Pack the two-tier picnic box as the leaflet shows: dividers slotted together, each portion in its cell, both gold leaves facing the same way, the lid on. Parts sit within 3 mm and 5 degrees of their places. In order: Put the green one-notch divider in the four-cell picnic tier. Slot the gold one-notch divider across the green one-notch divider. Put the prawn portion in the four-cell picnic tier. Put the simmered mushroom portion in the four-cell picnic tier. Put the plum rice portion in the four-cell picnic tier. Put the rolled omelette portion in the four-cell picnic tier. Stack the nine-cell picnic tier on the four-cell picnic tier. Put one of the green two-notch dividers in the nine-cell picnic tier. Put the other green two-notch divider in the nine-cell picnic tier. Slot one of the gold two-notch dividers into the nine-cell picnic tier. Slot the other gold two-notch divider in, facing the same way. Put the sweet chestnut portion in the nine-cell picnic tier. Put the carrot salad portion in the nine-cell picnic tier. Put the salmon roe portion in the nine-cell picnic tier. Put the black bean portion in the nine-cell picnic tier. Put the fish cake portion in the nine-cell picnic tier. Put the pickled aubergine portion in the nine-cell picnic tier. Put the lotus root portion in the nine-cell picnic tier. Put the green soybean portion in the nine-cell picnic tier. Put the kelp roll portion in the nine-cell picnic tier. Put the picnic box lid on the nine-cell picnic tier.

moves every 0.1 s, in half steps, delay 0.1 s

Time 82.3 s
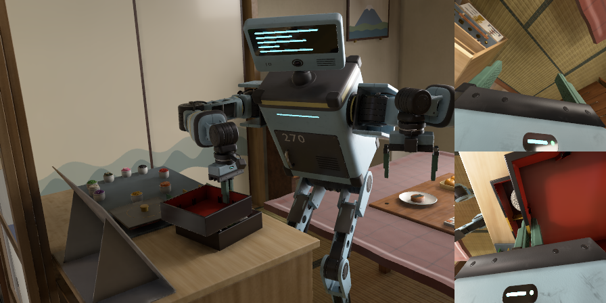C516 R495632583500600499431499427006e462576656 L624611553500600500593500463110e691576585

R528500541493500502500
R526500540493500502500
R521498531494500500500
R513500520496500501500
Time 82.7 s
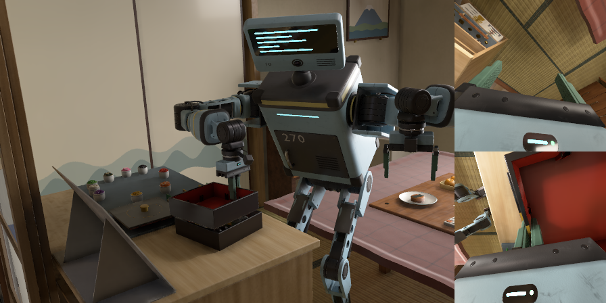C516 R501632592500600494431496428006e458577661 L624611553500600500593500463110e691576585

R506504510
R501508502
R500508500e501498498
R500508500e501498498
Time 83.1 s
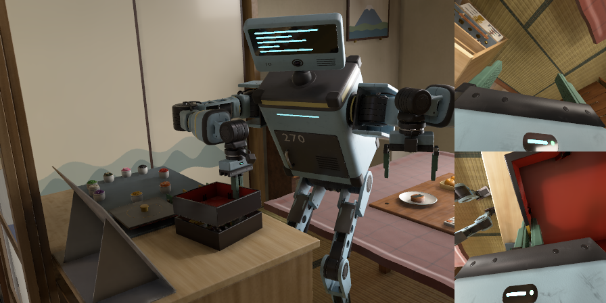C516 R502634594500600494431495428006e458577661 L624611553500600500593500463110e690577585

R499504502e497500503
R499500504e496498505
R500500506e496498505
Re497498503
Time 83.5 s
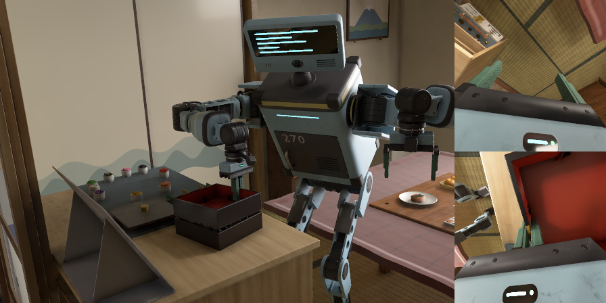C516 R502635594500600494431495427006e458577661 L624611553500600500593500463110e690577585

R499502504502500501500
R499504504504500501500
R499504504504502501500
R499506504506500502500
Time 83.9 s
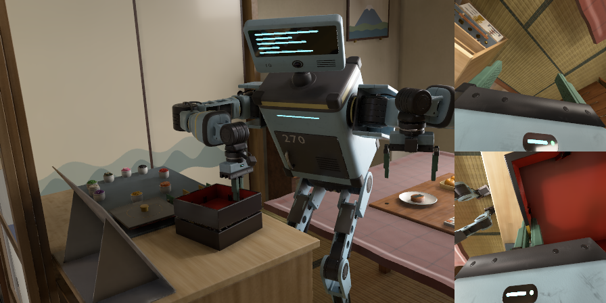C516 R502636595500600495432496427006e458577661 L624611553500600500593500463110e690577585

R499508504
R499508502504500501500
hold
hold
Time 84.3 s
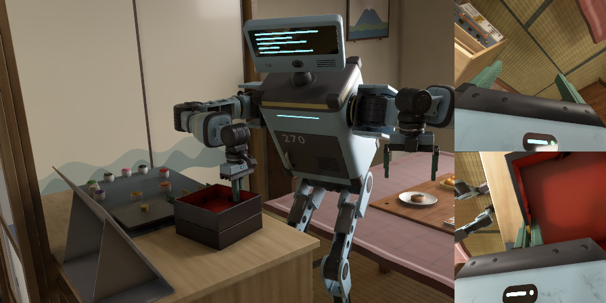C516 R502636594499600499431499427006e459578659 L624611553500600500593500463110e690577585

hold
R500498500498500501500
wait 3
R500500500500500500515
R500500500500500500512
hold
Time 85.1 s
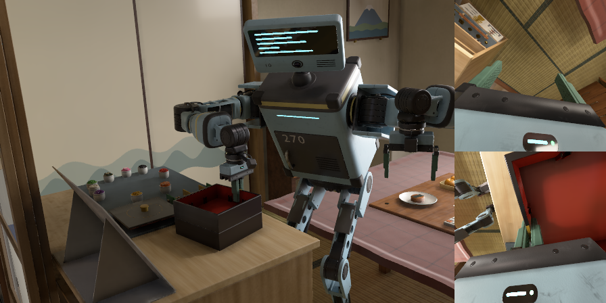C516 R502636594500600499431499427006e459578659 L624611553500600500593500463110e690577585

hold
hold
hold
hold
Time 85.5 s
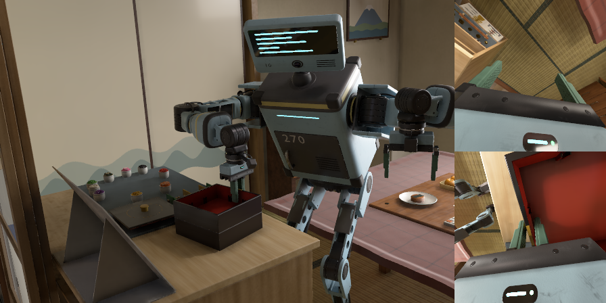C516 R502636594499600499431499427018e459578659 L624611553500600500593500463110e690577585

hold
R499492502
R499478502
R498450501
R497424503
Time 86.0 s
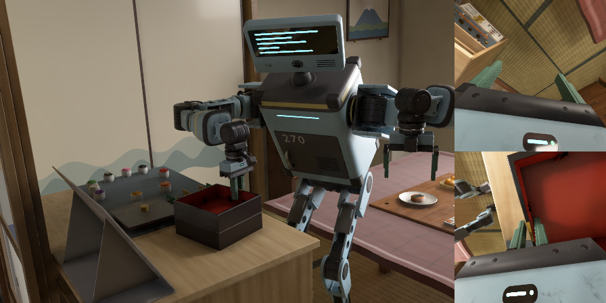C516 R502633595499600499431499427018e459577659 L624611553500600500593500463110e690577585

R495414517502502499500
R490422537502504499508
R480456565500508500500
R473496590500512500500
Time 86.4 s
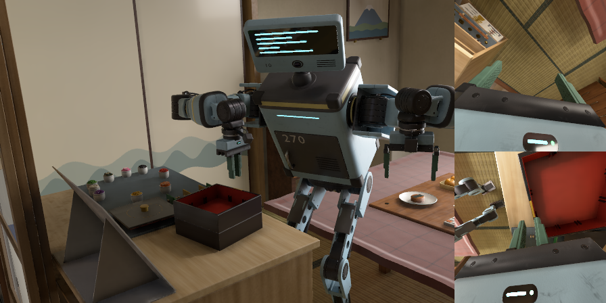C516 R500616603500600499429499429026e455568666 L624611553500600500593500463110e690577585

R468516601502514501500
R470520602502512499500e457504588
R472522602502512499500
R470522600502512501500
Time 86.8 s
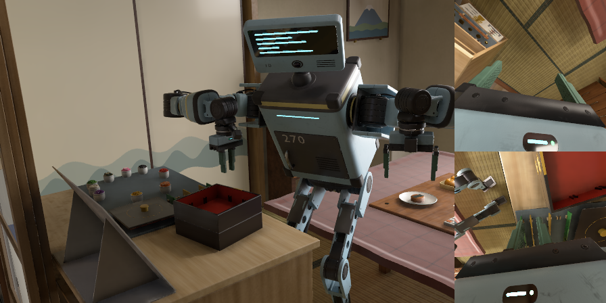C516 R493619625500600499423500437026e445569686 L624611553500600500593500463110e690577585

R472522594502512501500
R478518581501510498500
R484512558501508498500
R490508537502504501500
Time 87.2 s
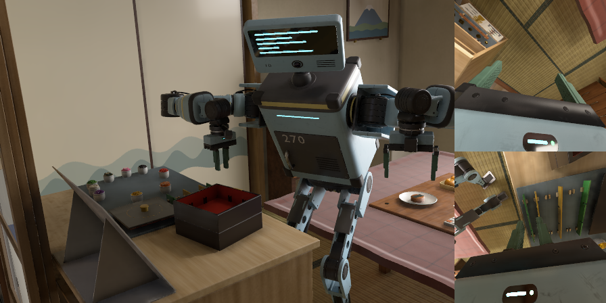C516 R488623641500600499418500442026e441572701 L624611553500600500593500463110e690577585

R495504517
hold
hold
hold
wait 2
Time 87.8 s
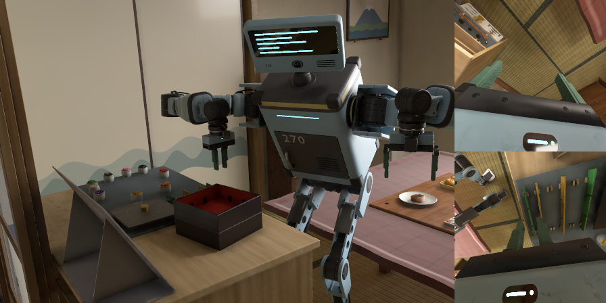C516 R487624644500600500418500443026e441573706 L624611553500600500593500463110e690577585

hold
R499510504
R495524509
R491546516
R489562524e498524531
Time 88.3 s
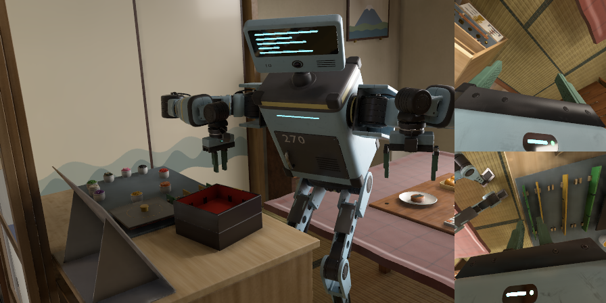C516 R487627645500600500418500443026e441574707 L624611553500600500593500463110e690577585

R488572528e499526533
R489572526500502500500
R493564517
R498552506
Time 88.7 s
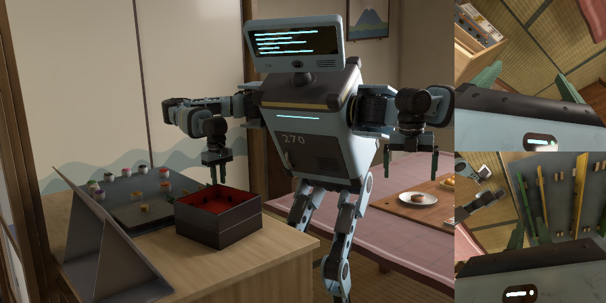C516 R484644651500600500417500444026e440582714 L624611553500600500593500463110e690577585

R500536500
R500522500
R500510500
hold
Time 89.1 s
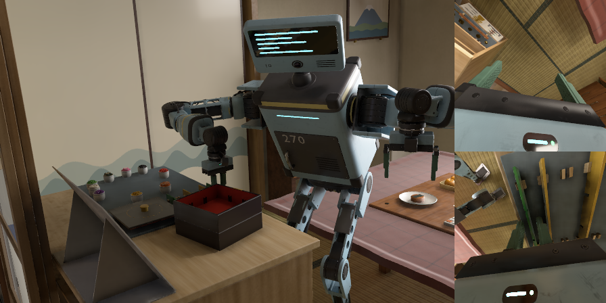C516 R484650651500600500417500444026e441584714 L624611553500600500593500463110e690577585

hold
R500500500500500500474
hold
hold
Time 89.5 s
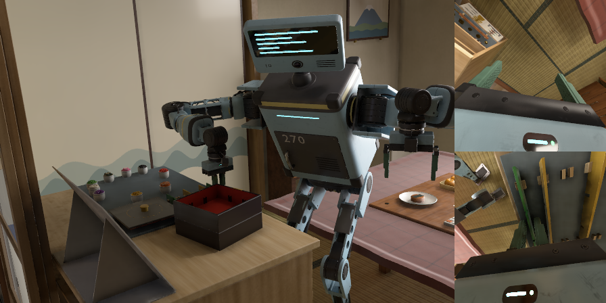C516 R484650651500600500417500444004e441584714 L624611553500600500593500463110e690577585

hold
hold
hold
R500488500
R500474500
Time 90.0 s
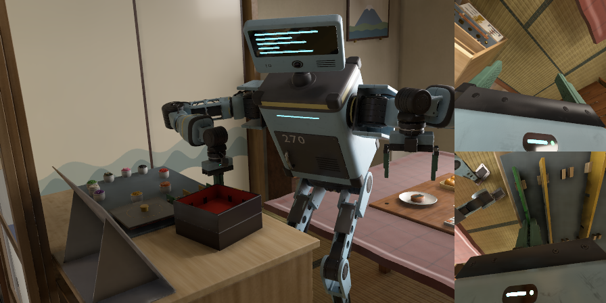C516 R484650651500600500417500444003e441584714 L624611553500600500593500463110e690577585

R501450498
R499432496
R501416482e497458487
R503414466e502452463
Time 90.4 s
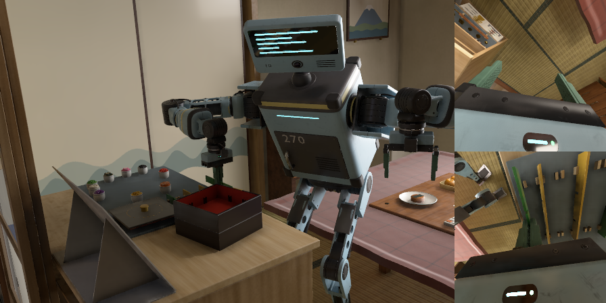C516 R484640650500600500417500444003e440581714 L624611553500600500593500463110e690577585

R505420443
R508438427
R509464413
R508482403
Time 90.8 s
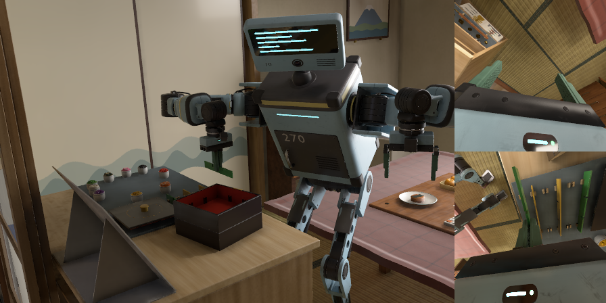C516 R486622637500600500417500444003e442571698 L624611553500600500593500463110e690576585

R509496401
R511500401
R511502399e531494419
R509502399e536494421
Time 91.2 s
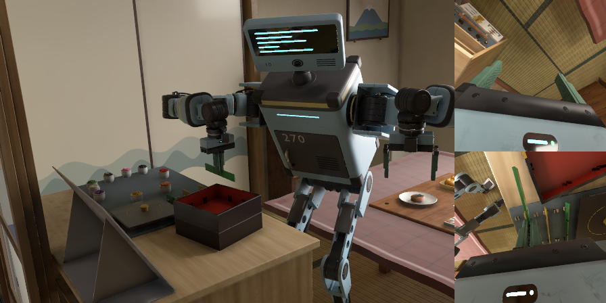C516 R488620615500600501417501444003e448570678 L624611553500600500593500463110e690577585

R509502399e543498421
R509500401
R509504407
R508504419
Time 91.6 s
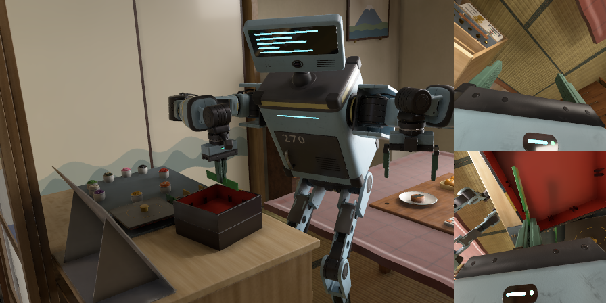C516 R490620594500600501417501444003e458570661 L624611553500600500593500463110e690577585

R503502443
R501502465
R498502485
R499502496
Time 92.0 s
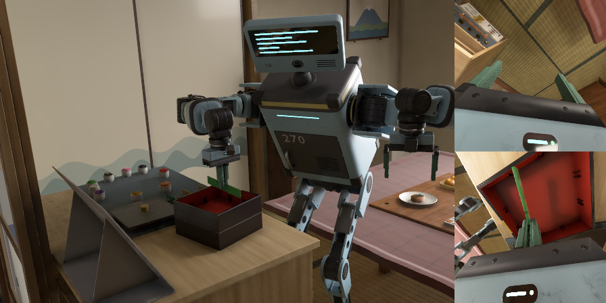C516 R491621583500600500417500444003e464570655 L624611553500600500593500463110e690577585

hold
R500500500
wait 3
R500506500
R500512500
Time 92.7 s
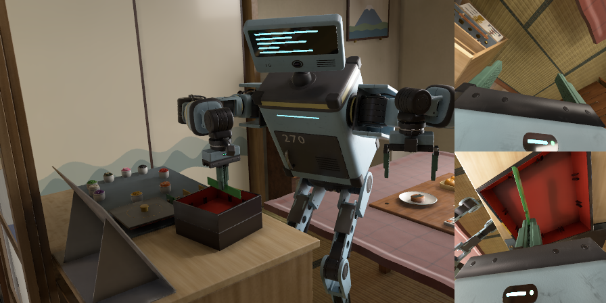C516 R491621583500600500417500444003e464571655 L624611553500600500593500463110e690577585

R500516500
R500518500500498500500
R500518500500492500500
R498518499500484500500
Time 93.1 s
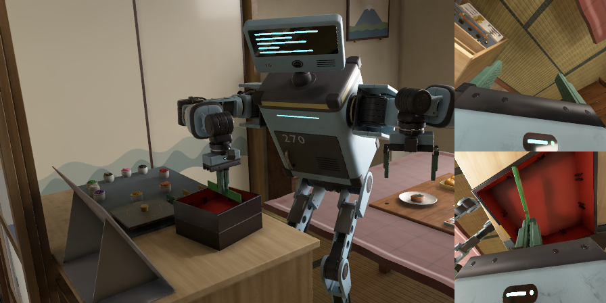C516 R491625583500600500419500441003e463573655 L624611553500600500593500463110e690577585

R498518499498476499500
R500520500498472499500
R502520501500478500500
R500520500500488500500
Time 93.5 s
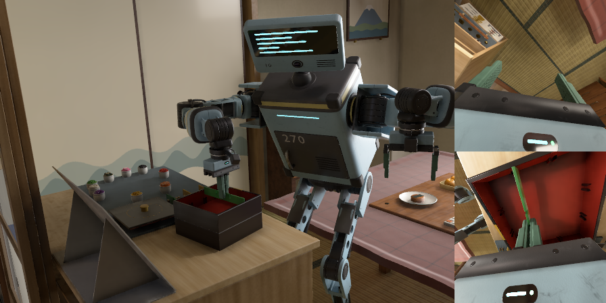C516 R491629583500600500430500428003e463575655 L624611553500600500593500463110e690577585

R500522500
R500522500
R500522500
R500522500
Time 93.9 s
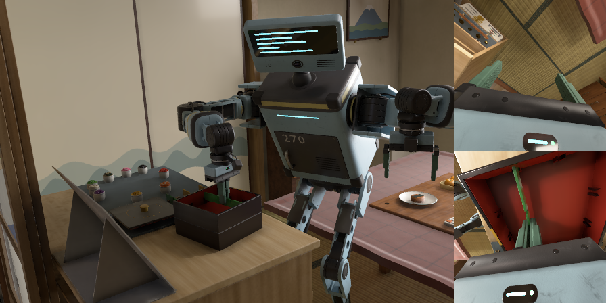C516 R491633583500600500432500427003e463577655 L624611553500600500593500463110e690577585

R500518500
R500514500
hold
hold
